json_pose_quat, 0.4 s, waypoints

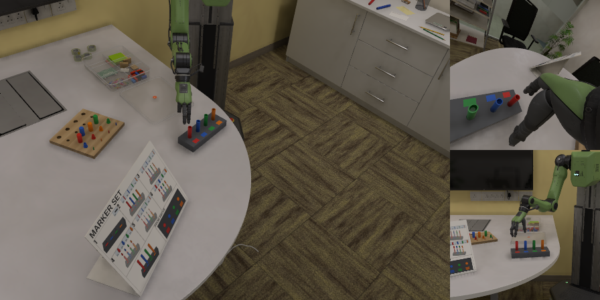R 605 -163 136, 0 0 -100, 100 -3 0, 94, tips 15 -9 124, 23 98 127, 6 102 126, -10 40 66. Base. Camera 1941 -255 1247, -70 15 -70, 12 99 8
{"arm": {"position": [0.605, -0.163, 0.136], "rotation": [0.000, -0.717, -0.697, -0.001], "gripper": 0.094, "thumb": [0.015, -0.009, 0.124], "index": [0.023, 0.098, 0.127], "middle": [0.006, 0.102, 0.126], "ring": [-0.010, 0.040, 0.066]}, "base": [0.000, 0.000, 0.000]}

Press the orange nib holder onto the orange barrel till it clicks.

{"arm": {"position": [0.595, -0.242, 0.146], "rotation": [0.000, -0.800, -0.600, -0.001], "gripper": 0.061, "thumb": [0.015, 0.010, 0.125], "index": [0.023, 0.084, 0.126], "middle": [0.006, 0.082, 0.125]}}
